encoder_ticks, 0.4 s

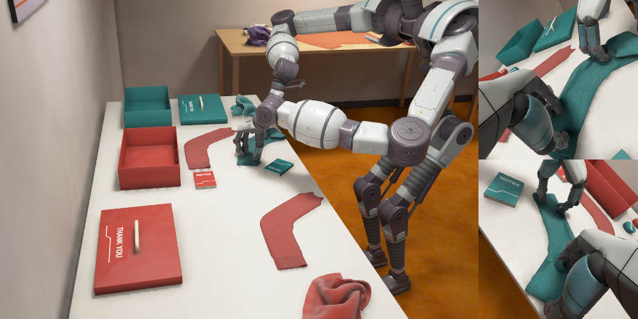R joints 97 55 -95 125 47 -67 62, 577 -146 33, -20 -6 -98, 94 27 -21, 70, tips 21 13 153, 30 104 155, 6 103 154. L joints 79 34 -65 93 73 -57 -20, 736 11 23, 1 -2 -100, -37 93 -2, 35, tips 21 -30 153, 30 -86 155, 6 -86 155. Torso joints 462. Base. Camera 1267 1401 789, -29 -83 -47, -95 32 2
3149,2676,963,3466,2586,1290,2755,70,21,13,153,30,104,155,6,103,154,2946,2438,1305,3105,2881,1398,1816,35,21,-30,153,30,-86,155,6,-86,155,462,0,0,2048

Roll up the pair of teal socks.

3148,2679,963,3469,2587,1289,2755,68,21,13,153,30,100,155,5,102,154,2945,2438,1305,3104,2880,1399,1816,36,21,-29,153,30,-85,154,6,-85,155,462,0,0,2048
